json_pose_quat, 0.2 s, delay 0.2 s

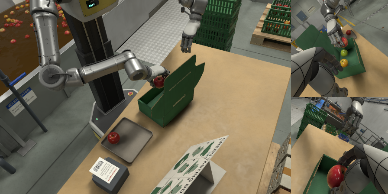R 530 -3 970, -2 17 -98, 14 98 17, 53, tips 13 15 134, 25 84 136, 7 85 136, -11 79 132. L 504 251 1028, 2 -7 -100, -34 94 -7, 43, tips 14 -21 134, 25 -81 136, 6 -80 135, -12 -81 131. Base. Camera 1143 -580 1812, -52 41 -75, 69 72 -10
{"right": {"position": [0.530, -0.003, 0.970], "rotation": [0.014, -0.068, -0.994, -0.086], "gripper": 0.053, "thumb": [0.013, 0.015, 0.134], "index": [0.025, 0.084, 0.136], "middle": [0.007, 0.085, 0.136], "ring": [-0.011, 0.079, 0.132]}, "left": {"position": [0.504, 0.251, 1.028], "rotation": [0.006, -0.171, 0.985, -0.035], "gripper": 0.043, "thumb": [0.014, -0.021, 0.134], "index": [0.025, -0.081, 0.136], "middle": [0.006, -0.080, 0.135], "ring": [-0.012, -0.081, 0.131]}, "base": [0.000, 0.000, 0.000]}

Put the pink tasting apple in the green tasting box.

{"right": {"position": [0.532, 0.045, 0.895], "rotation": [0.011, -0.060, -0.994, -0.087], "gripper": 0.038, "thumb": [0.014, 0.030, 0.132], "index": [0.025, 0.075, 0.134], "middle": [0.006, 0.079, 0.134]}, "left": {"position": [0.504, 0.252, 1.027], "rotation": [0.007, -0.171, 0.985, -0.035], "gripper": 0.044, "thumb": [0.013, -0.021, 0.134]}}
